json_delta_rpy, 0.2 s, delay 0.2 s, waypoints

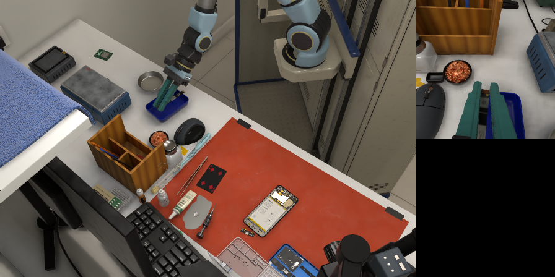R 297 -626 832, 48 -60 -65, -79 -62 -1, 13. Camera 1209 -512 1892, -58 2 -81, 10 99 -5

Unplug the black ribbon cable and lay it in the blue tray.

{"arm": {"position": {"x": -5.8, "y": -5.5, "z": -36.5}, "rotation": {"roll": -2.7, "pitch": -2.0, "yaw": 0.1}, "grip": 0.13}}
